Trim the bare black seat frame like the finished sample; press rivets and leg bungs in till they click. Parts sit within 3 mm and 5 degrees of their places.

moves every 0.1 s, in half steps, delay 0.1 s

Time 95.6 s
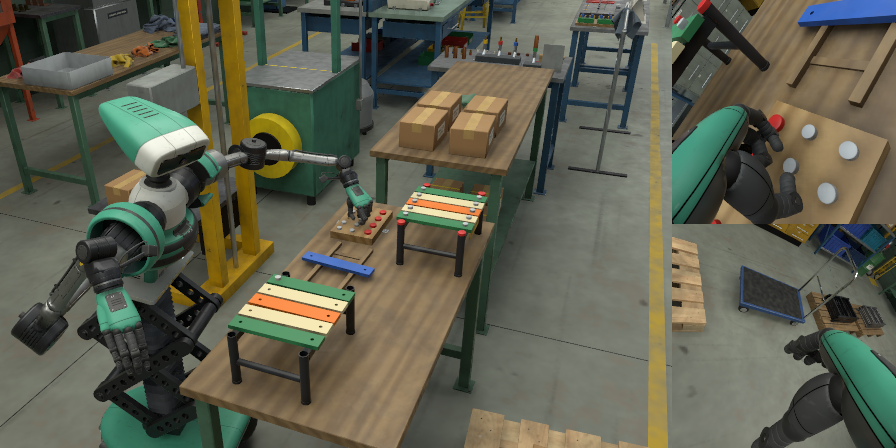C529 R390717517500600500551500414096t515488623i521606624m504606625r487607622l472604602e324731556 L516783772500600500444500583014t517474606i517432608m506456574r490460566l479461559e425719785

hold
L501508502
L502516503
L501518502
L500516500t500497500i500503500
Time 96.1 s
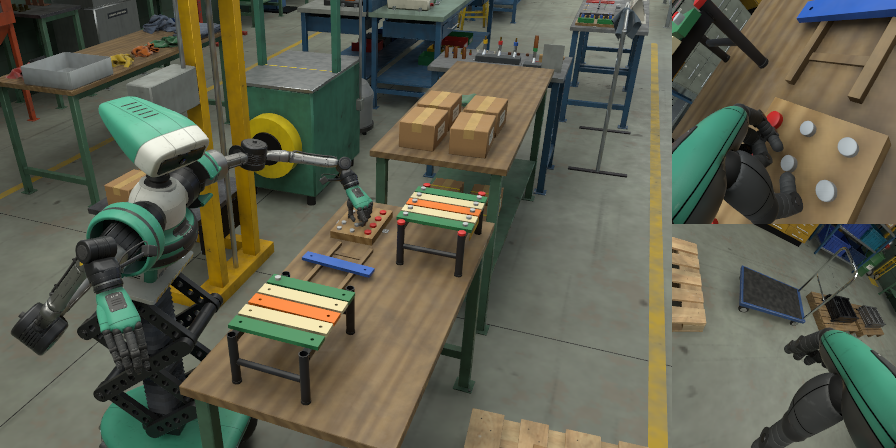C529 R390717517500600500551500414096t515488623i521606624m504606625r487607622l472604602e324731556 L517786773500600500444500583014t517474606i517432608m506456574r490460566l479461559e426720785

L500512500t500495500i500505500
Lt501496500
L498502501t501497500i501505500
Li500505500
Lt500498500i501505500
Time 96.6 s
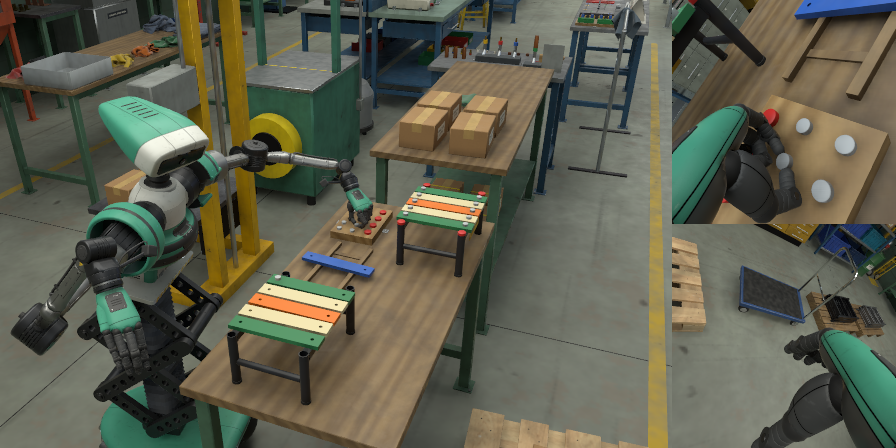C529 R390717517500600500551500414096t515488623i521606624m504606625r487607622l472604602e324731556 L517787772500600500444500583006t518469606i518438608m506456574r490460566l479461559e426721784

Lt500502500i500501500
Lt500499499i500502499m500500499r500500499l500499499
Lt500496498i500504498m500500497r500500497l501500497
Li501504498
Lt501494498i501506498m500500497r500500497l501500497
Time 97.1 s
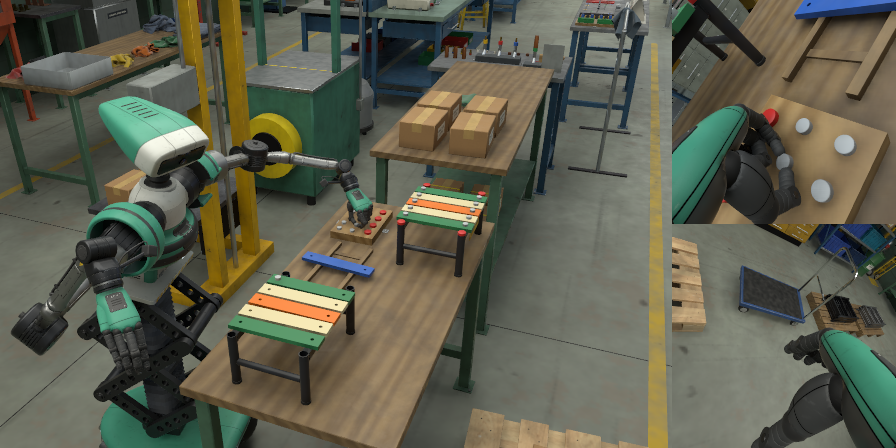C529 R390717517500600500551500414096t515488623i521606624m504606625r487607622l472604602e324731556 L517787772500600500444500583005t518468606i518440607m506456571r490460564l479461557e426721784

Lm500500497r500500497l501500497
L500494500m500500497r500500497
L500488500m500500497r500500497l500500498
L500480500i501507497m500500497r500500497l500500498
L500476500
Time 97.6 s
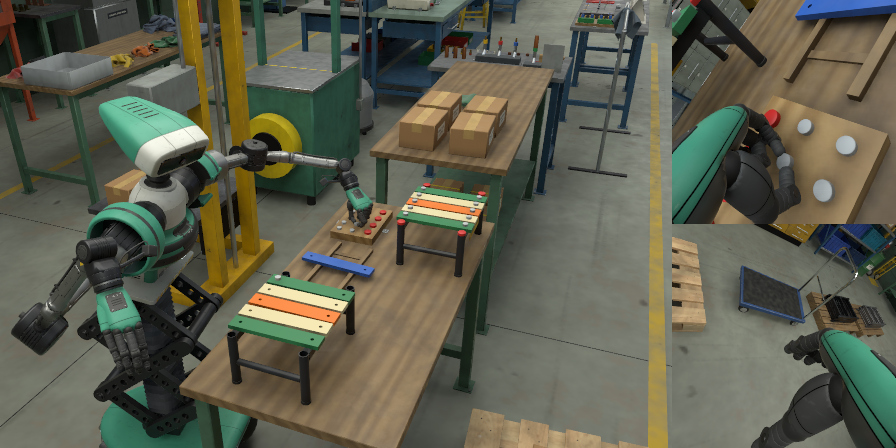C529 R390717517500600500551500414096t515488623i521606624m504606625r487607622l472604602e324731556 L517785773500600500444500583005t518468606i518440608m507456567r491460559l479461553e425720785

L500472500m500500497r500499498l500499498
L500468500
L499456498
L496444491m500499498r499499499l500499499
L484444463
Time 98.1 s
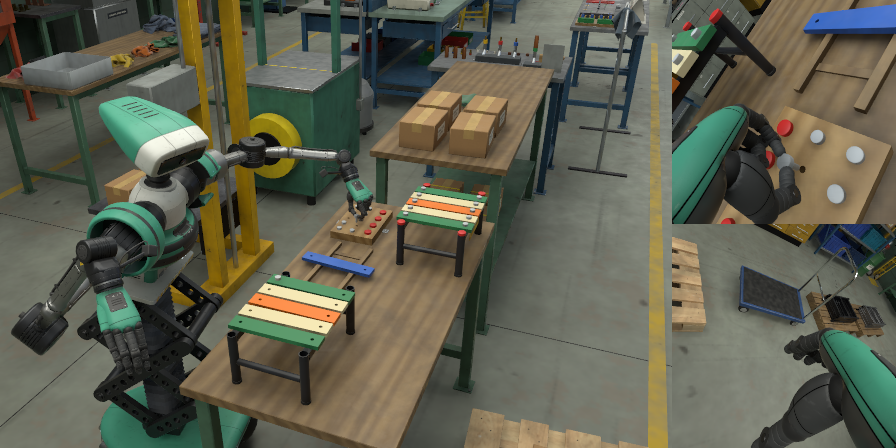C529 R390717517500600500551500414096t515488623i521606624m504606625r487607622l472604602e324731556 L517775772500600500444500583005t518468606i518440608m507456564r490459557l479460551e424717786

L468452429501500502500
L459460412r500498499l500499500
L457466406
L459470405
L459472405498498501500
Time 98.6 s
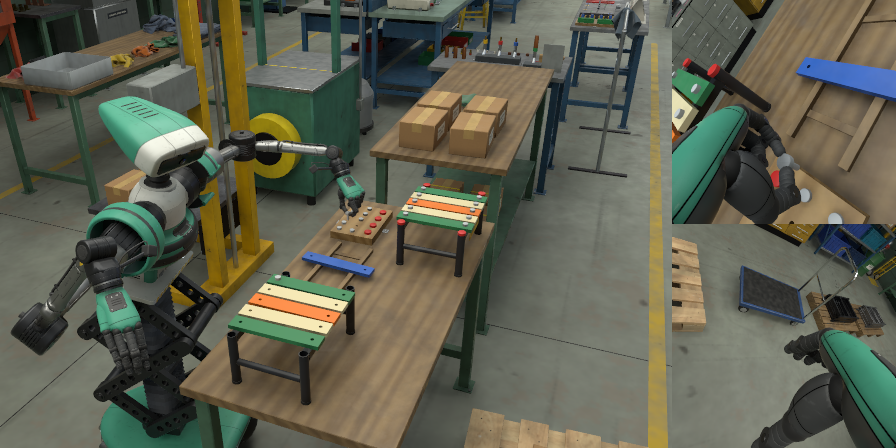C529 R390717517500600500551500414096t515488623i521606624m504606625r487607622l472604602e324731556 L506764749500600501444499583005t518468606i518440608m507455563r490457556l478458551e415713791

L459470405
L459470405
L457470406
L457470406
L457470406
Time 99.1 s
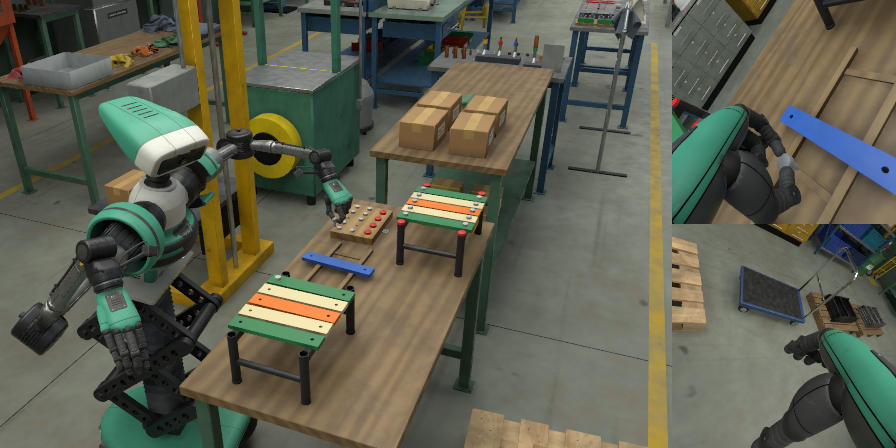C529 R390717517500600500551500414096t515488623i521606624m504606625r487607622l472604602e324731556 L495756723500600501443499582005t518468606i518440608m507455563r490457556l478458551e415712792

L459472405e525494490
L460470406500498500500
L459468405
L457472406
L457472406498500501500
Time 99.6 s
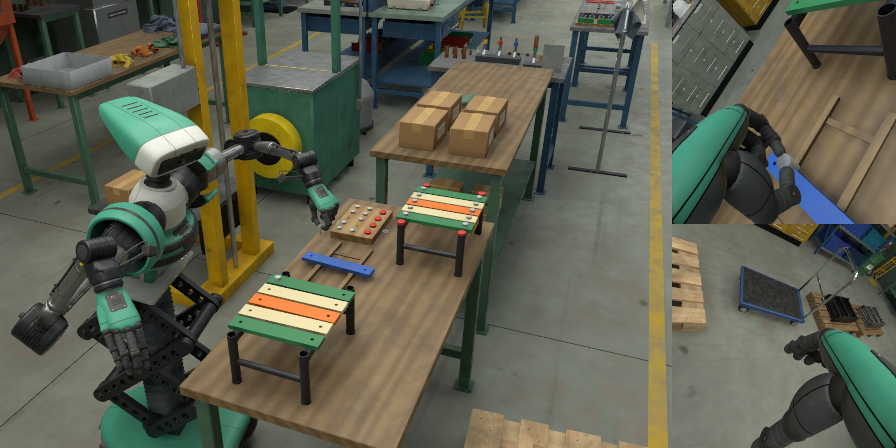C529 R390717517500600500551500414096t515488623i521606624m504606625r487607622l472604602e324731556 L484748697500600501442499582005t518468606i518440608m507455563r490457556l478458551e424712786

L457470406
L459470405
L460470406e559486448
L458472407499498498500
L457476406
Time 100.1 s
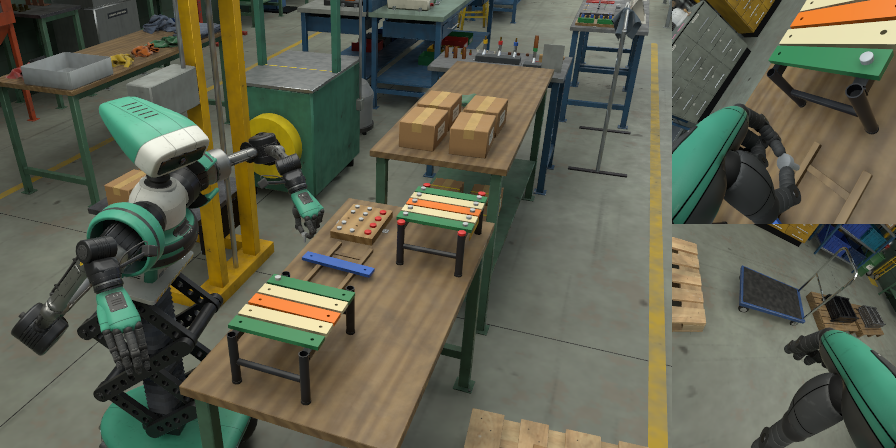C529 R390717517500600500551500414096t515488623i521606624m504606625r487607622l472604602e324731556 L472740672500600500442500581005t518468606i518440608m507455563r490457556l478458551e440709772

L457480403
L457486403
L457492403e545478406
L457498403
L456504404498498501500
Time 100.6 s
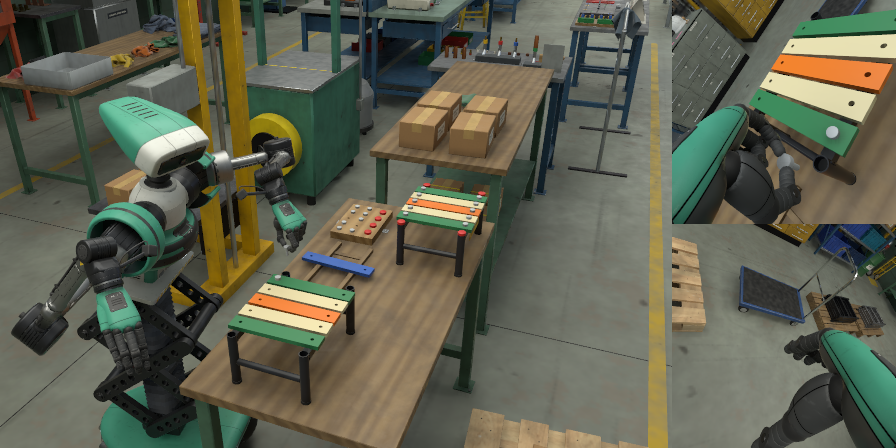C529 R390717517500600500551500414096t515488623i521606624m504606625r487607622l472604602e324731556 L461737645500600500441500581005t518468606i518440608m507455563r490457556l478458551e453705748

L456514404
L459520409
L471528433
L482530459e503504459
L491518484
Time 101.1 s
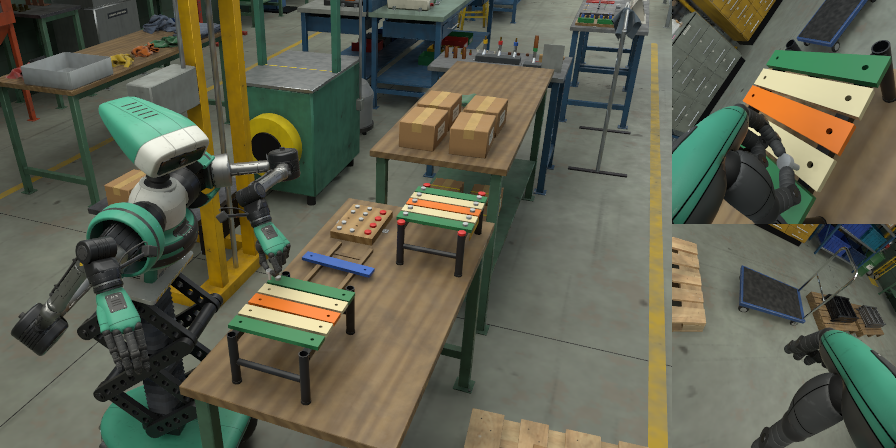C529 R390718517500600500551500414096t515488623i521606624m504606625r487607622l472604602e324731556 L452743624500600500440500580005t518468606i518440608m507455563r490457556l478458551e457705727

L498504497
L501500502500500500500
hold
hold
L501508502496500501500t499495498i501507496
L502518503494500502500
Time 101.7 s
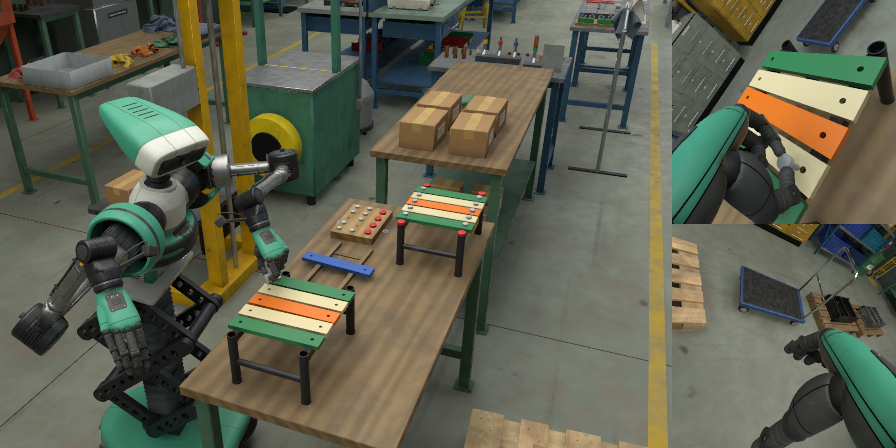C529 R390717517500600500551500414096t515488623i521606624m504606625r487607622l472604602e324731556 L451744624500600500441500580005t518468606i518440608m507455563r490457556l478458551e457706727

L502522503
L499522503
L500520500
L500520500
L500520500
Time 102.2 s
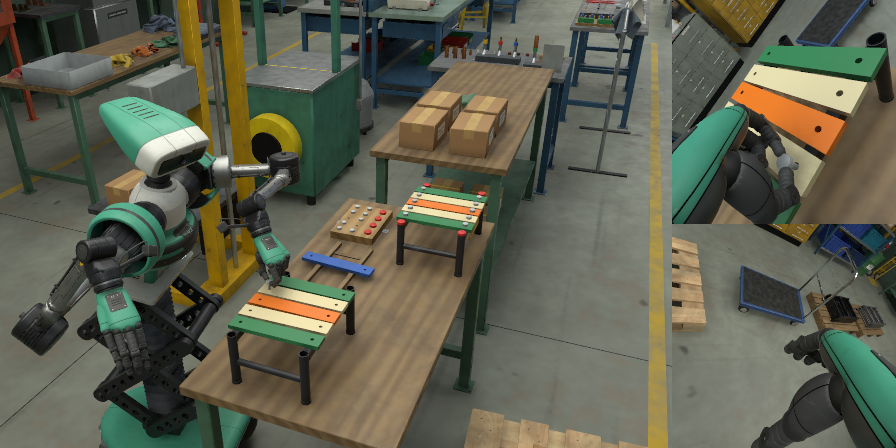C529 R390717517500600500551500414096t515488623i521606624m504606625r487607622l472604602e324731556 L452750624499600498440501580005t517468606i518440608m507455563r490457556l478458551e457710728

L500518500
hold
L500502500
hold
hold
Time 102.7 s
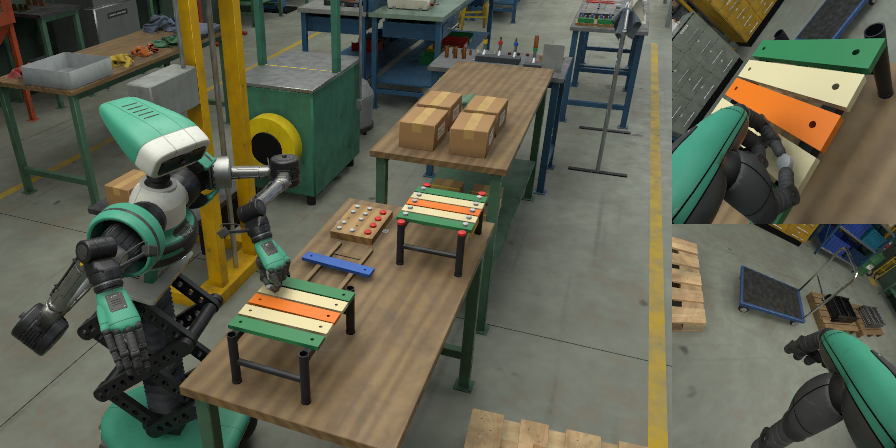C529 R390717517500600500551500414096t515488623i521606624m504606625r487607622l472604602e324731556 L452753624499600498441501580005t517468607i518440608m507455563r490457556l478458551e457711728

hold
hold
L501498502
hold
hold
hold
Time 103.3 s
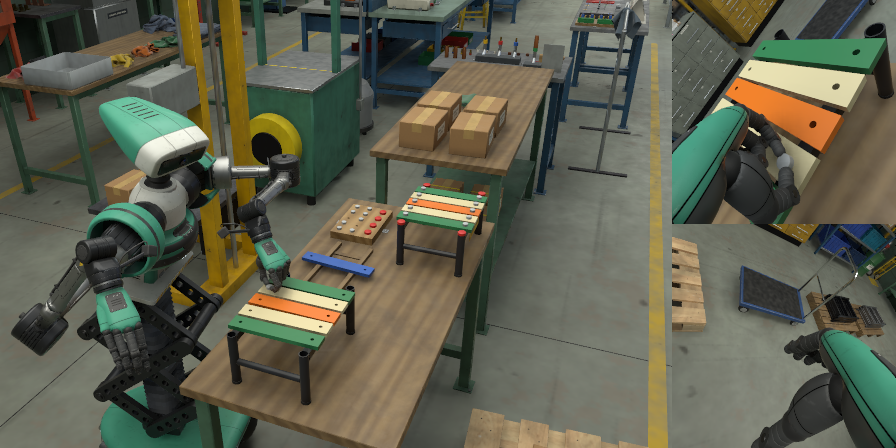C529 R390717517500600500551500414096t515488623i521606624m504606625r487607622l472604602e324731556 L452753624499600498441501580005t517468607i518440608m507455563r490457556l478458551e457711728

L501498502t500498499i500504498
L501496502t499500500i500501500
Lt500501500i500499500
L501492502t500502500i500498500
L503474505t500503500i500498500
L511456516t500503500i500497499
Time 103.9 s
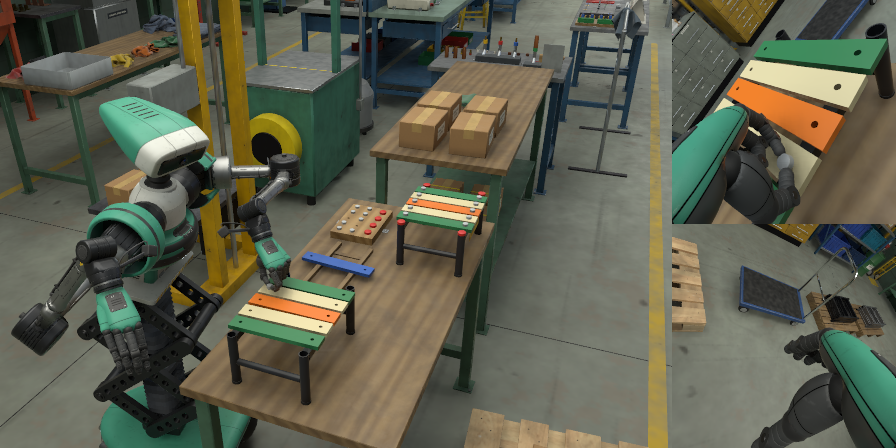C529 R390717517500600500551500414096t515488623i521606624m504606625r487607622l472604602e324731556 L452751624499600498440501580008t517469607i518438608m507455563r490457556l478458551e457710729

L532458543t500505500i499495500m500501504r500500503l501502502e495484552
L552470571500502500500t500503500m500501506r500501504l501503503e488490578
L562482586m500500506r500502507l500501504e481496588
L561490589500502500500i500499500m500500506l500501503
L558496588m500500506r500500503
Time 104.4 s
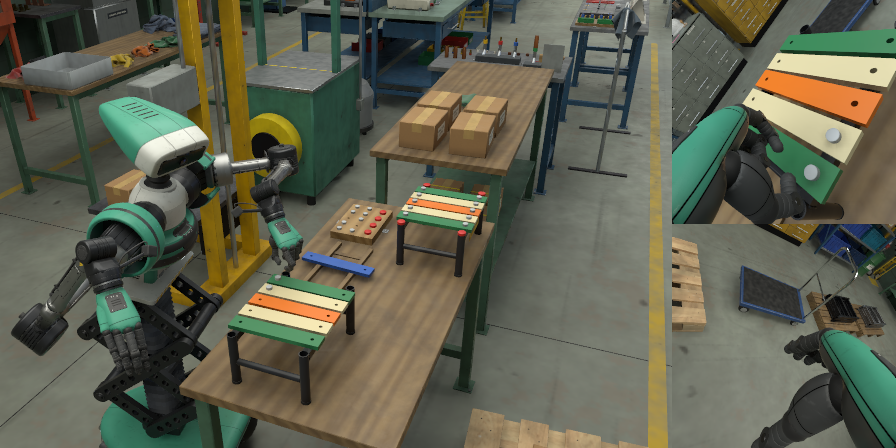C529 R390717517500600500551500414096t515488623i521606624m504606625r487607622l472604602e324731556 L464743640499600497441502581015t517474607i517433608m507456569r490459562l478460555e453708749

L555504591503502501500r500500502l500500502
L554510592r500500502l500500502
L552514593500502500500
L550520594500502500500r500500502l500500502
L546526595502502499500e451506563
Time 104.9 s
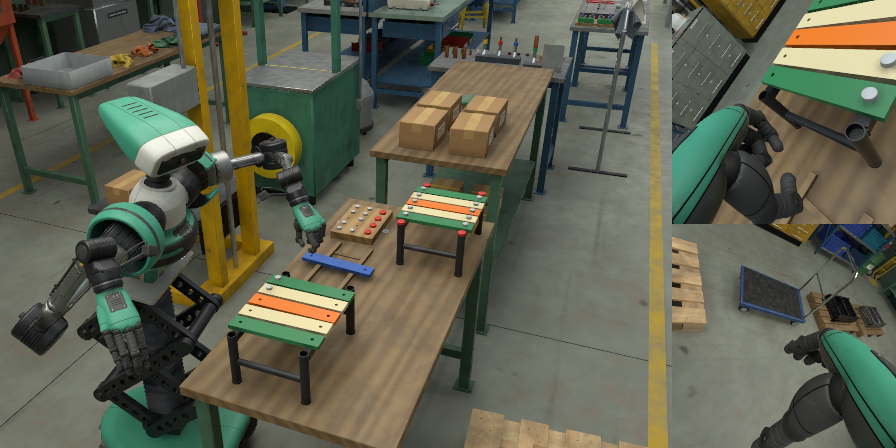C529 R390717517500600500551500414096t515488623i521606624m504606625r487607622l472604602e324731556 L479745665499600498443501582015t517474607i517433608m507456574r490459565l478461557e442712769

L543528594502502499500l501500502e451502556
L542530593500502500500
L540532594501502502500r500501500
L540530596
L535530597502502499500
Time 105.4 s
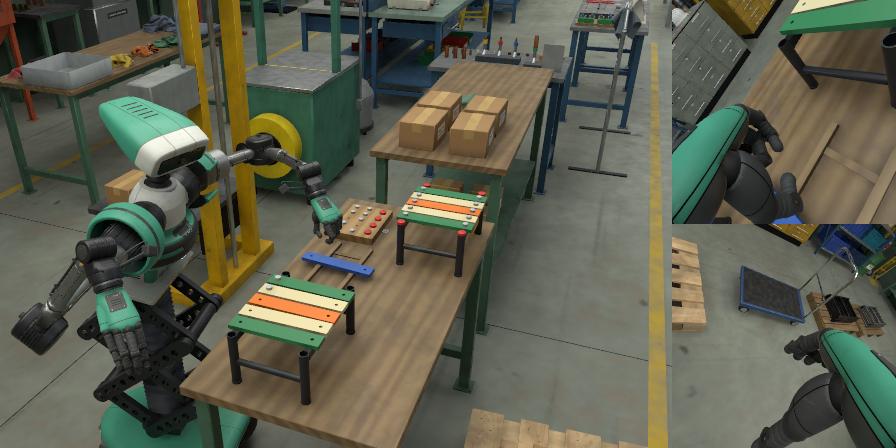C529 R390717517500600500551500414096t515488623i521606624m504606625r487607622l472604602e324731556 L490754691499600498444501583015t517474607i517433608m507456574r490460566l479461560e429714783

L531530598
L528530600502502499500
L528530600
L525530599500502500500
L523530601500502500500
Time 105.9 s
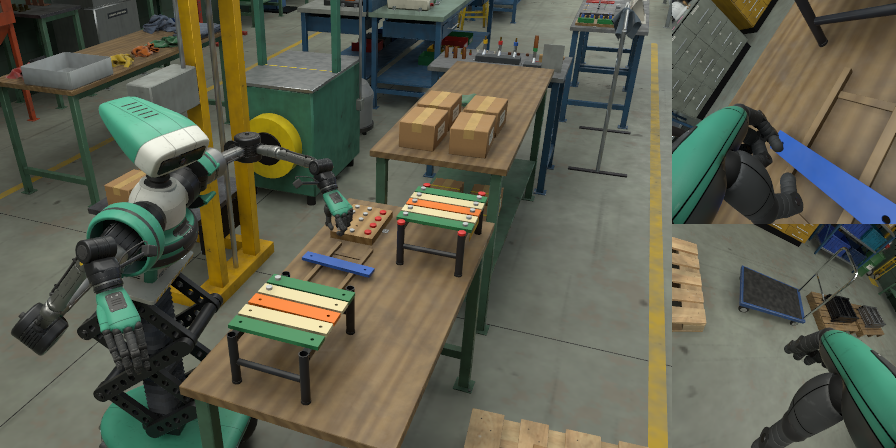C529 R390717517500600500551500414096t515488623i521606624m504606625r487607622l472604602e324731556 L499762719500600499446501584015t517474607i517433608m507456574r490460566l479461560e419714790

L520530603502502499500
L517530602503502501500
L514530602
L512530601502502499500
L508530604502504499500
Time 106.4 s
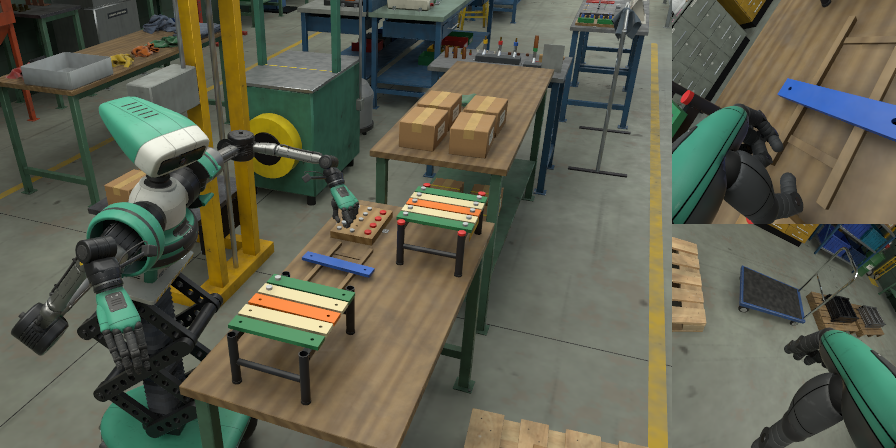C529 R390717517500600500551500414096t515488623i521606624m504606625r487607622l472604602e324731556 L503770747499600499447500585015t517474607i517433608m507456574r490460566l479461560e413714792

L507530605
L507532602500502500500
L506536593502502499500
L504538570
L503534544
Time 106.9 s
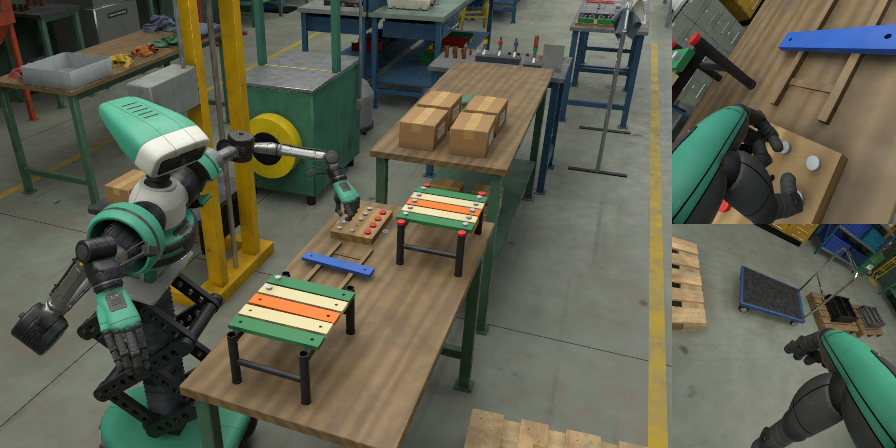C529 R390717517500600500551500414096t515488623i521606624m504606625r487607622l472604602e324731556 L505779774500600500449500586015t517474607i517433608m507456574r490460566l479461560e415716791

L502520520
hold
hold
hold
L500508500
